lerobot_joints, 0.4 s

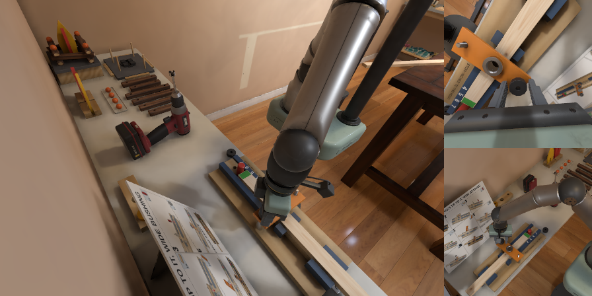R joints -36 33 -8 104 6 44 72, 487 255 96, 1 0 -100, 73 68 0, 41. Torso joints 541. Base. Camera 767 381 588, -46 -52 -71, -80 60 8
{"j1.pos": -35.7, "j2.pos": 32.7, "j3.pos": -7.7, "j4.pos": 103.5, "j5.pos": 5.6, "j6.pos": 43.9, "j7.pos": 72.4, "grip.pos": 37, "t1.pos": 541.3, "forward.pos": 0.0, "left.pos": 0.0, "turn_left.pos": 0.0}

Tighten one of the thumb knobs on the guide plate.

{"j1.pos": -26.0, "j2.pos": 32.7, "j3.pos": 4.8, "j4.pos": 103.3, "j5.pos": -4.0, "j6.pos": 44.2, "j7.pos": 29.4, "grip.pos": 37, "t1.pos": 541.3, "forward.pos": 0.0, "left.pos": 0.2, "turn_left.pos": 0.0}
